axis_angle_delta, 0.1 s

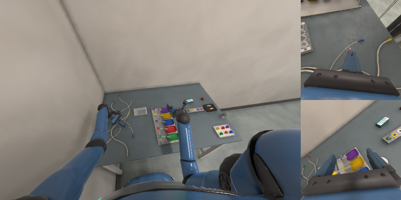R 568 -280 1001, 81 -11 -58, -32 -91 -28, 94. L 542 135 878, -35 -58 -74, -86 52 0, 2. Base. Camera 109 -13 1650, 66 -11 -75, -16 -99 0

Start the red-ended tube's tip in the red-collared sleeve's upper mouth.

right position: 0.0 0.0 0.0
left position: -1.5 -0.4 0.9; rotation: 0.44 -0.55 0.71 5.5; gripper: 0.0
base: 0.0 0.0 0.0
